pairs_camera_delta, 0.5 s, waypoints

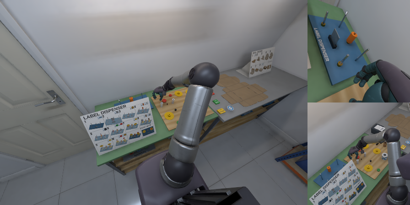R 36 -36 900, 0 66 75, -88 -36 32, 32, tips 15 24 125, 24 70 126, 6 70 125, -10 40 66, -21 39 60. Base. Camera 763, 0 -67 -75

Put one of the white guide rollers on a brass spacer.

position x=+39 y=+11 z=+4 rotation rx=-0.1 ry=+1.0 rz=+1.1 grip=-1 thumb thumb_x=+0 thumb_y=+0 thumb_z=+0 index index_x=+0 index_y=+0 index_z=+0 middle middle_x=+0 middle_y=+0 middle_z=+0 ring ring_x=+0 ring_y=+0 ring_z=+0 little little_x=+0 little_y=+0 little_z=+0
